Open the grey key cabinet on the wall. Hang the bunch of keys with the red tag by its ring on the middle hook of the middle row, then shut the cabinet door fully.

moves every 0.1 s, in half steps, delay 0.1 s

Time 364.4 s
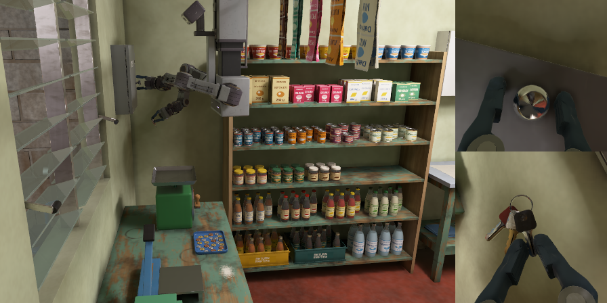C516 R387617844432534435449415509007e437545897 L369557828405500530500600500053e446548754

L500500500500500500460
L500500500500500500460
hold
L500500500500500500460
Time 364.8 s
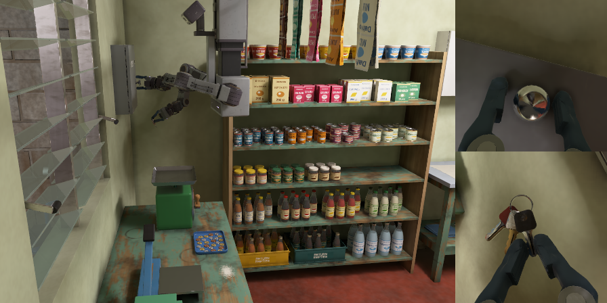C516 R387617844432534435449415509007e437545897 L369557828405500530500600500042e446548754

L500500500500500500462
hold
hold
hold
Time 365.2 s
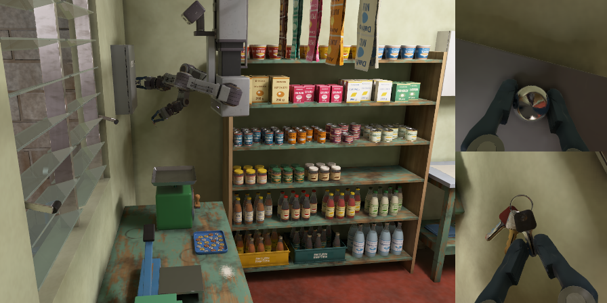C516 R387617844432534435449415509007e437545897 L369558828405500530500600500029e446548754

hold
hold
hold
L526500501500510500500
L552500501500520500500
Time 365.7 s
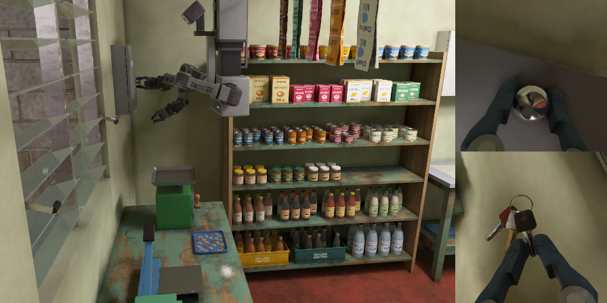C516 R387617844432534435449415509007e437545897 L369558828405500530500600500029e446548753

L591502498500534500500
L611502492499542499500
L621502482499546499500
L622502472499546499500
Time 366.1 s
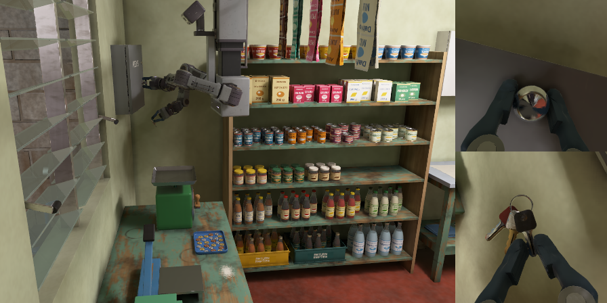C516 R387617844432534435449415509007e437545897 L383557828413499549499600500029e447542739

L621502460499546499500e532482389
R497494495499502501500 L616502451500548497500
R489466474488508505500 L611502441500548497500
R477432453476514508500 L607502432500548497500
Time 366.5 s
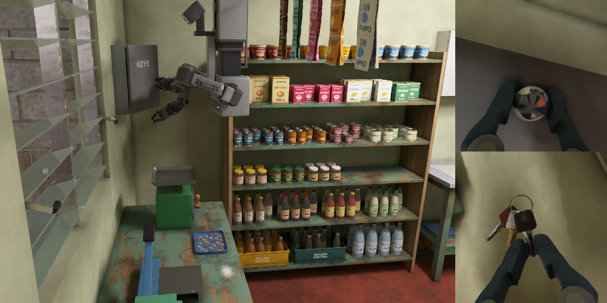C516 R386616844431533435449414510007e437545897 L404557821430499571499600500029e453540720

R471406439467520513500 L602502422500546497500
R470394438464520513500 L596502414499546499500
R473390446461520514500 L587502406499546499500
R476388455460520515500 L578502401499548499500
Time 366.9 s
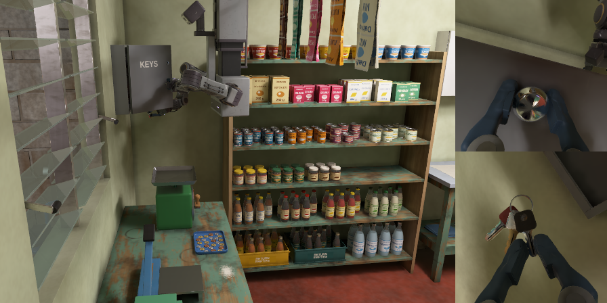C516 R382601834423517439457415530007e437544896 L421557809453500588500600500029e466544701

R482386466460518515500 L569502395501548499500
R486384474460518515500 L559500395501544499500
R491382484460516518500e499494499 L539500423501530499500
R493380493460516518500e501494499 L519500458
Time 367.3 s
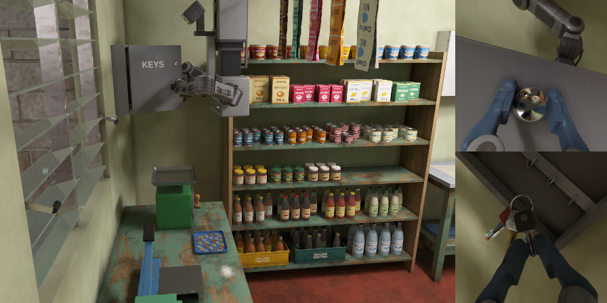C516 R379582829416497446468422553007e438543896 L433557792479500598500600500029e482549688

R497378503460514518500
R502376513460512518500
R507374519459510519500e523510528
R509382526460510518500e525514533
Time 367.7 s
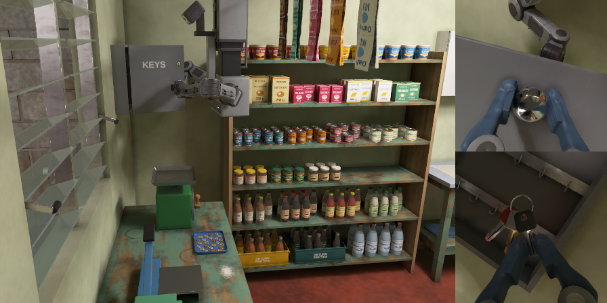C516 R378562829413477455480434572007e440542898 L435557788483500598500600500029e483549687

R507416522472506513500
R505454512485504508500
hold
hold
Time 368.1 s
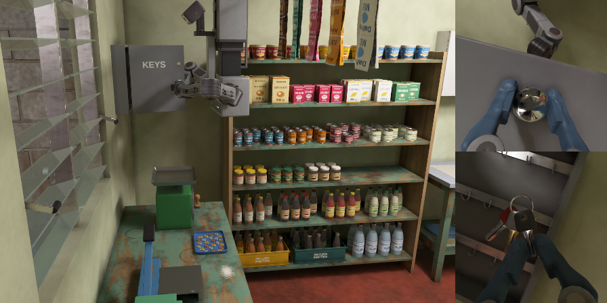C516 R380548832414465463487444582007e442543901 L435557788483500598500600500029e483549687

hold
hold
R484508467e464502471
R472516432e431516442
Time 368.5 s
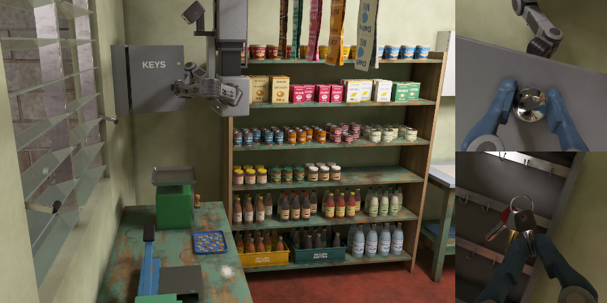C516 R380548832414465463488445582007e441544900 L435557788483500598500600500029e483549687

R462522404e412534421
R460524397e418548421
R458522403e432544426
R454520413e448530429
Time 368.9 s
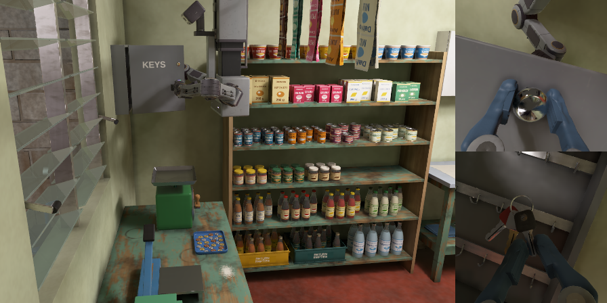C516 R373551817414465463488444582007e427550886 L435557789483500598500600500029e483549687

R451514432
R452510449
R464506471
hold
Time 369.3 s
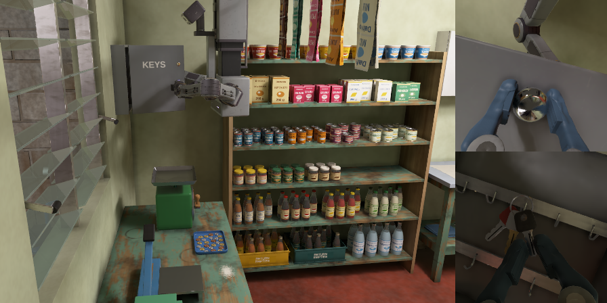C516 R365554806414464464488445582007e422552878 L435557789483500599500600500029e483549687

hold
hold
hold
R492498500
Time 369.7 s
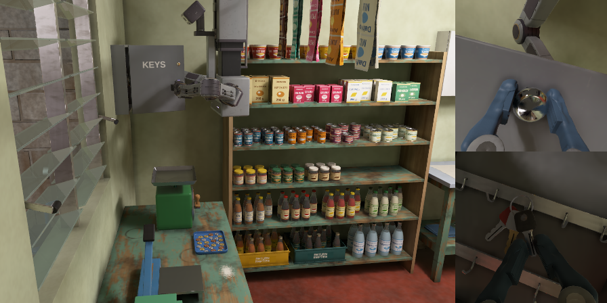C516 R364554805414465463488445582007e422552877 L435557789483500598500600500029e483549687

R483500501
R479500500
R479502500
R481506497
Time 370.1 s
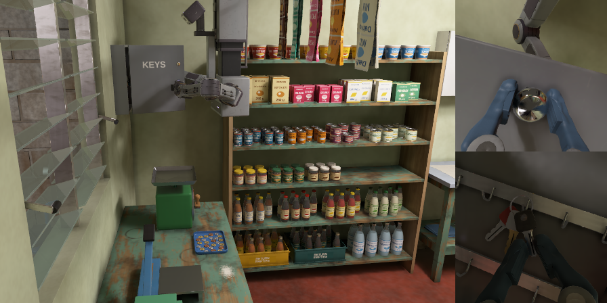C516 R361554805414465463488445582007e422552877 L435557788483500598500600500029e483549687

R484510497
R486512498
R487512499
R490512499
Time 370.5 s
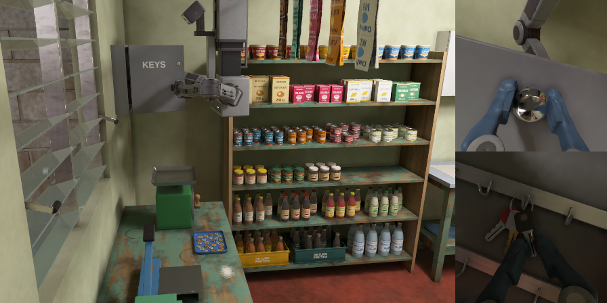C516 R358556805414465463488445582007e422553876 L435557788483500598500600500029e483549687

R493512499
hold
hold
hold
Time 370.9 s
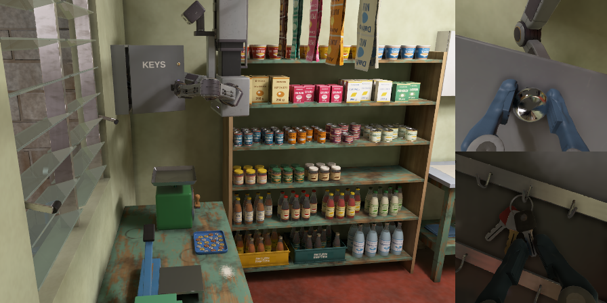C516 R357557804414465463488445582007e421553876 L435557788483500598500600500029e483549687

hold
R500500500500500500513
hold
hold
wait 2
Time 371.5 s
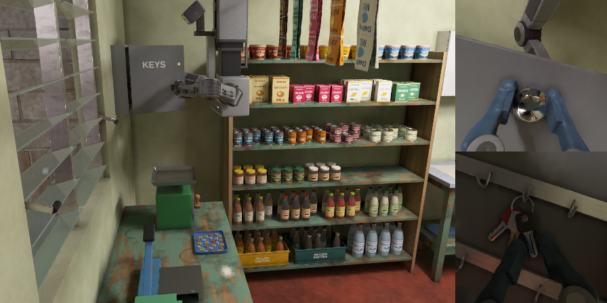C516 R357557804414465463488445582019e421553876 L435557788482500598500600500029e483549687

hold
hold
hold
R514500502
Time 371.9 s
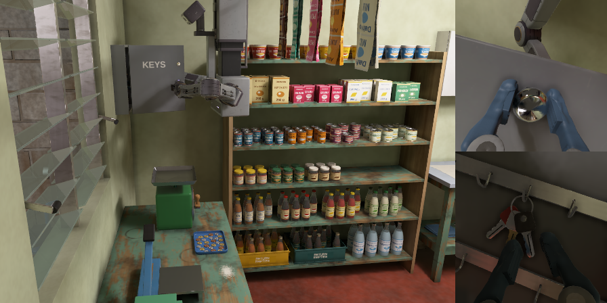C516 R357557804414465463488445582020e421553876 L435557788482500598500600500029e483549687

R537498506
R562494521
R579486541e517504547
R587478562e530524575
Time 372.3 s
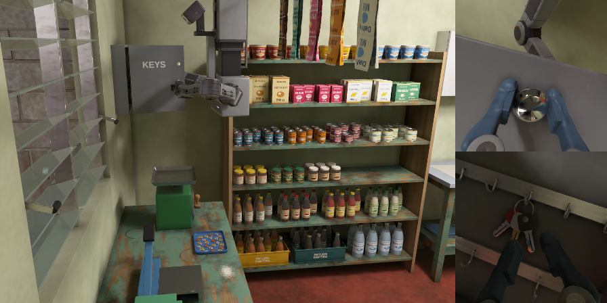C516 R366557807414465463487444582020e423553879 L435557788482500598500600500029e483549687

R591470576e544542598
R575472567e545542588
R546480544e533530556
hold
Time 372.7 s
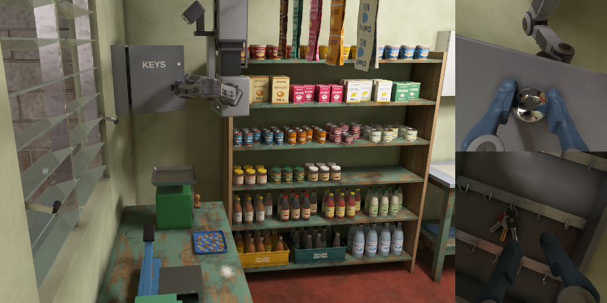C516 R379553818414466463487444582020e430559892 L435557788482500598500600500029e483550687

hold
hold
hold
hold
R502518531499498501500 L479502535500486500500e467498516
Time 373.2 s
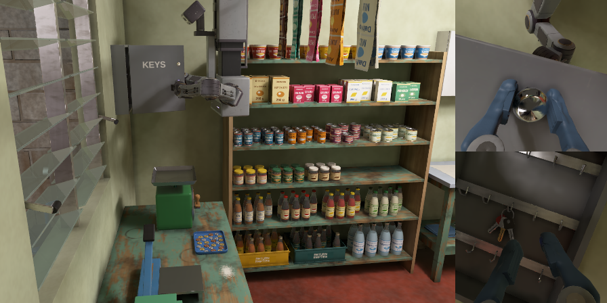C516 R379552819414465463488445582020e430560893 L435557788482500598500600500029e483549687

R503538559499496504500 L459502570500470500500e433482542
R506554586 L439502596500458500500e407472565
R507556592499496504500 L429502598500454500500e401466581
R510558592499496504500 L422502591500452500500e405468595
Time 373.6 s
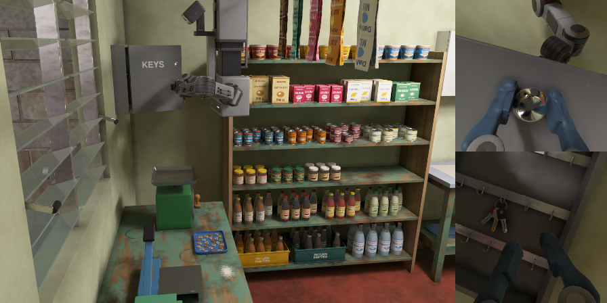C516 R380558829415463462487445582020e439564903 L428557800466500594500600500029e470546696

R510556592498496506500 L413502586497452500500e413470604
R512556591 L405502579497452500500e423474611
R514552587499496504500 L399502571497454500500e434478616
R509538562 L393502563499454501500
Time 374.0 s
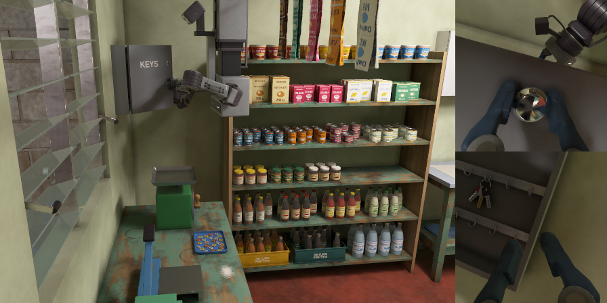C516 R382568844417460461487445583020e453568912 L414557815441500581500600500029e456541714

L388502553499454501500
R500506508 L384502544499452501500
L380502535499452501500
L380502524499452501500
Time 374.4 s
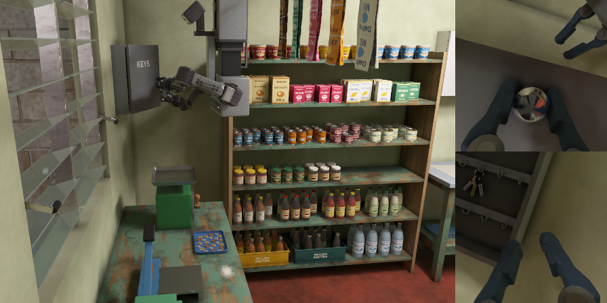C516 R383571850418460460487445583020e456569914 L395557825422500562501600500029e449541733

L382500515499454501500
L398500506499460501500
L418500499499468501500
L439500496499474501500
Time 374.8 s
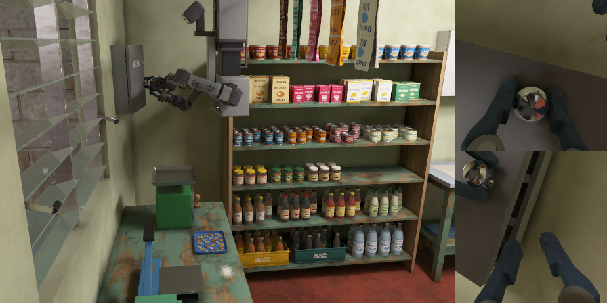C516 R383571850418460460487445583020e456569914 L376557828409501541501600500029e446545749

L452500494499480501500
L470500495
L486500495499494501500
hold
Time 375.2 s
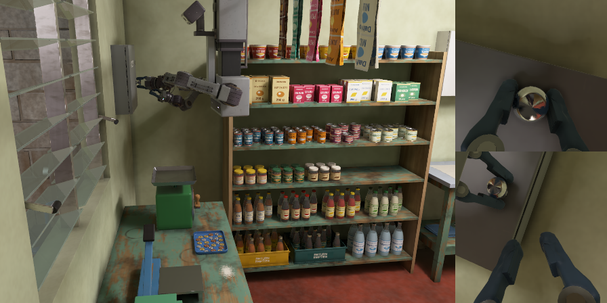C516 R383571850418460460487445583020e456569914 L369558828405501531501600500029e446547754

hold
hold
L497500497499498501521
hold
hold
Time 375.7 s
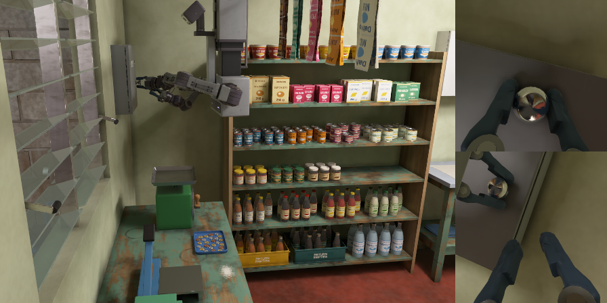C516 R383571850418460460487445583020e456569914 L369558828405501530501600500029e446547754

hold
hold
hold
hold
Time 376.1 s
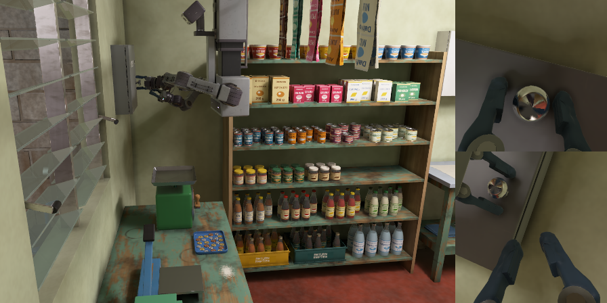C516 R383571850418460460487445583020e456569914 L368558828405500530500600499050e446547755

hold
L512500495
L538500488
L564500482
L585500482
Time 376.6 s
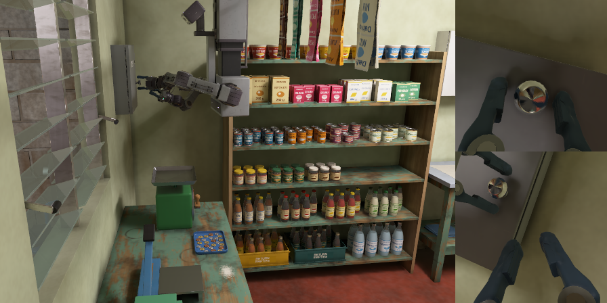C516 R383571850418460460487445583020e457569914 L373558826405500530500600499050e446546751

L598502483
L607500485
L590498489501500501500
L555496493
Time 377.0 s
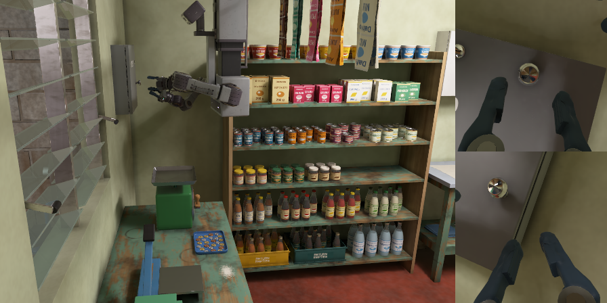C516 R383571850418460460487445583020e457569914 L390558823405500530500600499050e445550744

hold
hold
hold
hold
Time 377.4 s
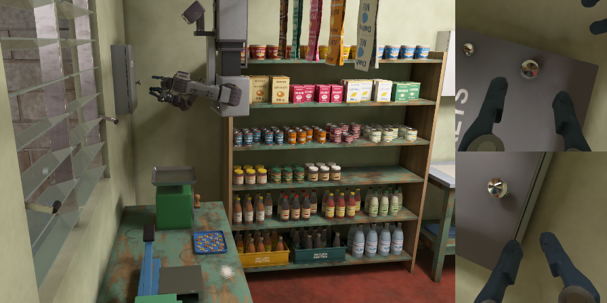C516 R383571850418460460487445583020e456569914 L393557823405500530500600500050e444552744

hold
hold
hold
hold
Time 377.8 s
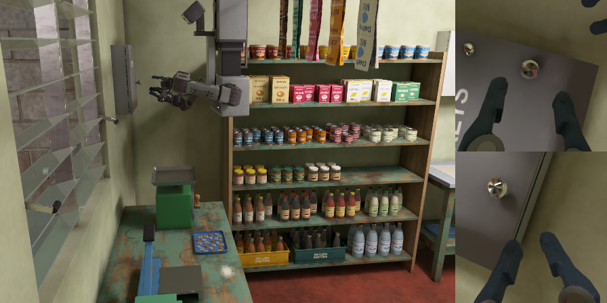C516 R383571850418460460487445583020e456569914 L393557823405500530500600500050e444552744

hold
hold
hold
hold
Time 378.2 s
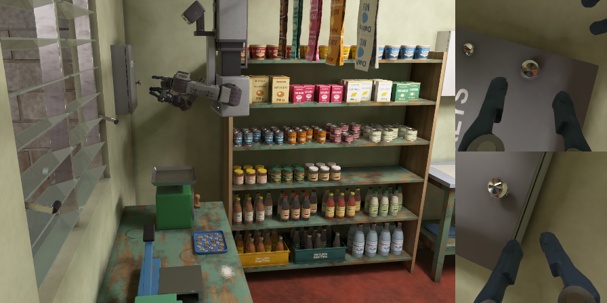C516 R383571850418460460487445583020e456569914 L393558823405500530500600500050e444552744

done
